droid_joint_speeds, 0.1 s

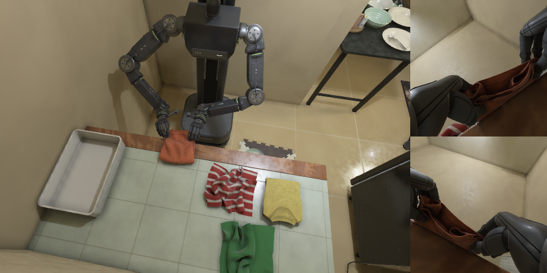R joints 45 51 -87 99 -80 -55 147, 573 -150 876, 85 39 -34, 38 -1 93, 2, tips 14 32 106, 18 46 107, 4 47 107, -11 39 102, -24 40 92. L joints 43 18 -84 90 -65 -69 109, 575 -33 876, 91 -17 -37, -37 1 -93, 3, tips 15 -37 101, 17 -54 106, 2 -50 105, -11 -45 103, -24 -46 92. Torso joints 676. Base. Camera 1088 97 1909, -46 -5 -89, -15 99 2

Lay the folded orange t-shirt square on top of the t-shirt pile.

[0.10, 0.12, 0.11, 0.30, 0.54, 0.23, -0.36, 1.00, 0.000, 0.000, 0.000, 0.000, 0.000, 0.000, 0.000, 0.000, 0.000, 0.000, 0.000, 0.000, 0.000, 0.000, 0.000, 0.07, 0.05, 0.15, 0.26, 0.45, 0.09, -0.39, 0.99, 0.000, 0.000, 0.000, 0.000, 0.000, 0.000, 0.000, 0.000, 0.000, 0.000, 0.000, 0.000, 0.000, 0.000, 0.000, 0.000, 0.000, 0.000, 0.00]
